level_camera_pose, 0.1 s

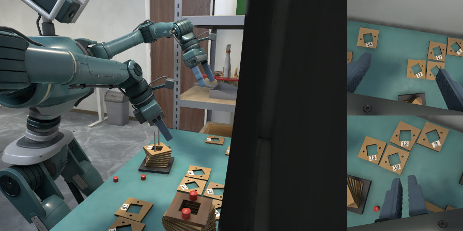R -16 277 661, 49 86 14, 27 0 -96, 10. L 126 159 903, 45 87 -21, -43 0 -90, 96. Base. Camera 1281, 0 31 95, 100 -1 0
R496569415549586514527500404010 L531540476545587479457500410096 B500500500

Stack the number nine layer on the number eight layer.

B501502440
